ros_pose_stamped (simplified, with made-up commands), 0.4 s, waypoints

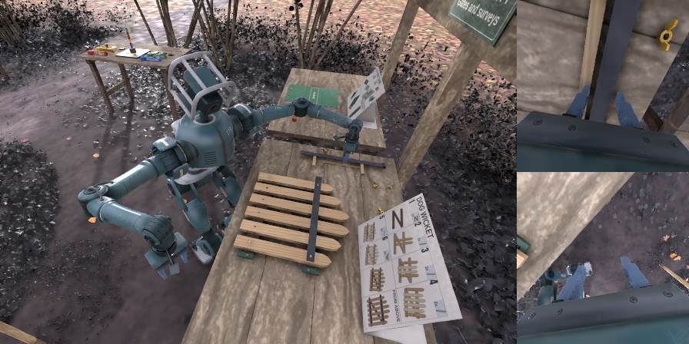R 427 -448 141, 0 0 -100, -1 -100 0, 64. L 483 590 29, 0 0 -100, -50 87 0, 47. Base. Camera 876 -546 922, -50 54 -68, 72 70 2
right_pose: {position: {x: 0.4265, y: -0.4477, z: 0.1411}, orientation: {x: 1.000, y: -0.005, z: -0.002, w: 0.001}}
right_gripper: {position: 0.0644}
left_pose: {position: {x: 0.4834, y: 0.5901, z: 0.0291}, orientation: {x: 0.260, y: -0.966, z: 0.000, w: 0.002}}
left_gripper: {position: 0.0467}
base: {forward: 0.0000, left: 0.0000, turn_left: 0.000}

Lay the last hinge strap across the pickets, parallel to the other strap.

left_pose: {position: {x: 0.4830, y: 0.5893, z: 0.0260}, orientation: {x: 0.262, y: -0.965, z: 0.000, w: 0.001}}
left_gripper: {position: 0.0067}
base: {forward: 0.0001, left: 0.0000, turn_left: 0.000}
